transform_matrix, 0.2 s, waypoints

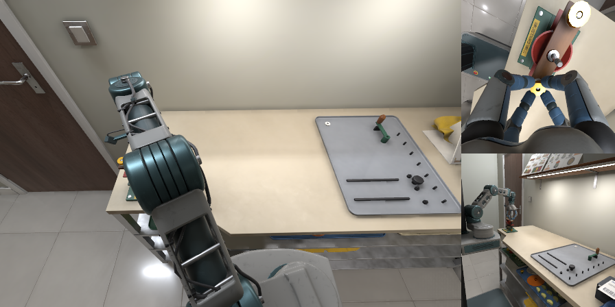R 460 369 165, 0 0 -100, 93 -36 0, 22, tips 0 -21 155, 20 0 156, 0 20 156, -20 0 156. Base. Head -3 52. Camera 16 159 734, 62 -3 -78, -5 -100 0
matrix: 0.360 0.933 0.000 0.460 0.933 -0.360 -0.005 0.369 -0.005 0.002 -1.000 0.165; gripper: 0.022; thumb: 0.000 -0.021 0.155; index: 0.020 0.000 0.156; middle: 0.000 0.020 0.156; ring: -0.020 0.000 0.156
base: 0.000 0.000 0.000
head: -0.050 0.899

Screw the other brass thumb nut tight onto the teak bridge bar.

matrix: 0.949 0.316 -0.002 0.460 0.316 -0.949 0.002 0.369 -0.001 -0.002 -1.000 0.166; gripper: 0.006; thumb: 0.000 -0.013 0.152; index: 0.006 0.000 0.149; middle: 0.000 0.007 0.150; ring: -0.006 0.000 0.149
head: -0.037 0.901
